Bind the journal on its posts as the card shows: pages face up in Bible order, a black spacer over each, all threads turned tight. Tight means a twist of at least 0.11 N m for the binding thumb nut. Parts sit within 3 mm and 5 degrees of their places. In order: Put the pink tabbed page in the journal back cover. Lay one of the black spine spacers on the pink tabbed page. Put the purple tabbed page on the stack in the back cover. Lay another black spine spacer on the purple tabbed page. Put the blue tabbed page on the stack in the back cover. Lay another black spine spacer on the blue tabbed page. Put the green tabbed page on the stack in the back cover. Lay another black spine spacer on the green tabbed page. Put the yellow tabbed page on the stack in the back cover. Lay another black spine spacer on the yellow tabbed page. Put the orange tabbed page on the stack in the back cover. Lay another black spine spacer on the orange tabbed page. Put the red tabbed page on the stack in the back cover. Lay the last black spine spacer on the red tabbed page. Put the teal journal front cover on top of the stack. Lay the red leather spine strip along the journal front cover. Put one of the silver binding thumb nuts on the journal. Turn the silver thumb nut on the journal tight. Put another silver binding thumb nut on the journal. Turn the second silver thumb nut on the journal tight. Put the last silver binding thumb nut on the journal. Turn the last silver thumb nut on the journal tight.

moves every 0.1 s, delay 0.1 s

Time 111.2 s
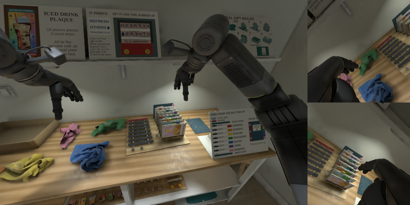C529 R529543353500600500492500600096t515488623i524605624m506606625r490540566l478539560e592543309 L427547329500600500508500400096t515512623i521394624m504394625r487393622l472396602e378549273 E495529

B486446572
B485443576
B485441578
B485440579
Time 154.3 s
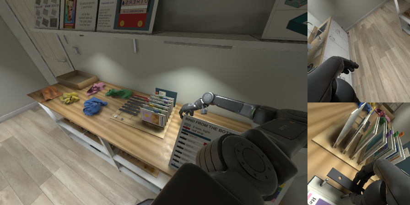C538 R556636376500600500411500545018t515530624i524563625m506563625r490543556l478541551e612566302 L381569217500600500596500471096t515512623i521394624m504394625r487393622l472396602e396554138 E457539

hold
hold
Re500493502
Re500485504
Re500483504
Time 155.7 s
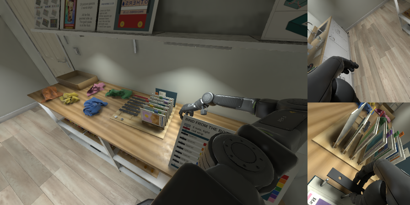C538 R556637376500600500411500545018t515530624i524563625m506563625r490543556l478541551e611558306 L381570217500600500596500471096t515512623i521394624m504394625r487393622l472396602e396554138 E457539

R500502489502500500500
R500502487502499500500
R500502489
R499501493
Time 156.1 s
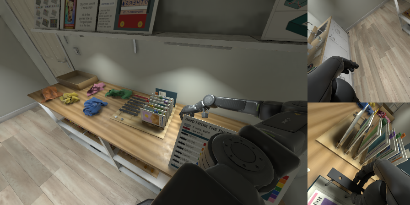C538 R556638372500600502411499545018t515530624i524563625m506563625r490543556l478541551e613557302 L381570217500600500596500471096t515512623i521394624m504394625r487393622l472396602e396554138 E457539

R499500497500500500500
R499500499
R499501500
R499502500
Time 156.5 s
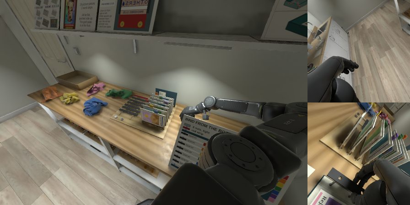C538 R556638370500600503410498544018t515530624i524563625m506563625r490543556l478541551e613557301 L381570217500600500596500471096t515512623i521394624m504394625r487393622l472396602e396554138 E457539

R499502500
R499502500
R499502501
R499502501
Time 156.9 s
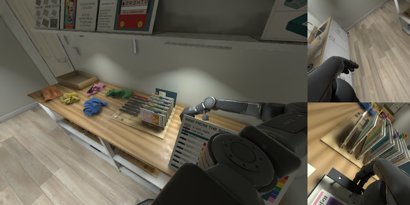C538 R556639370500600503410498544018t515530624i524563625m506563625r490543556l478541551e613557301 L381570217500600500596500471096t515512623i521394624m504394625r487393622l472396602e396554138 E457539

R499502501
R499502500
hold
hold
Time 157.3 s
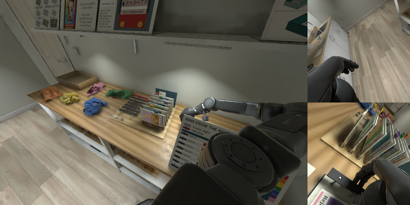C538 R556640370499600503410498544018t515530624i524563625m506563625r490543556l478541551e613558301 L381570217500600500596500471096t515512623i521394624m504394625r487393622l472396602e396554138 E457539

hold
R500501500
R500502500
R500502501
R499502501
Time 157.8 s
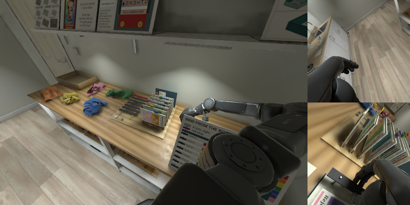C538 R556641370499600503410498544018t515531624i524563625m506563625r490543556l478541551e613558302 L381570217500600500596500471096t515512623i521394624m504394625r487393622l472396602e396554138 E457539

hold
R498500501
R498501501
R498501500
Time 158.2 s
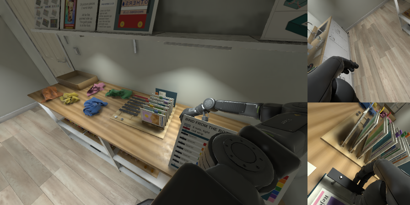C538 R556642371500600503410498544018t515530624i524563625m506563625r490543556l478541551e613558302 L381570217500600500596500471096t515512623i521394624m504394625r487393622l472396602e396554138 E457539

hold
R499499499
R500499500
R500501501
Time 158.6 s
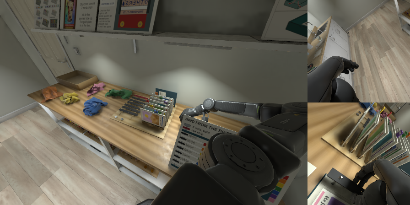C538 R556642370499600503410498544018t515530624i524563625m506563625r490543556l478541551e613558302 L381570217500600500596500471096t515512623i521394624m504394625r487393622l472396602e396554138 E457539

R499504501
R499508501
R499512500
R499513500
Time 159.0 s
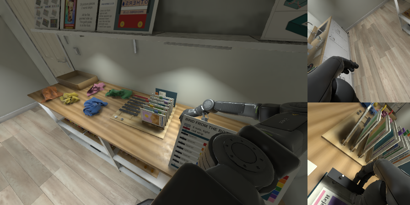C538 R556644370500600503410498544018t515530624i524563625m506563625r490543556l478541551e612558303 L381570217500600500596500471096t515512623i521394624m504394625r487393622l472396602e396554138 E457539

R499512500
R499509501t500508498m500495498
R499505500t500503500i500499500m500498500
R499502500t500499500i500501500m500501500
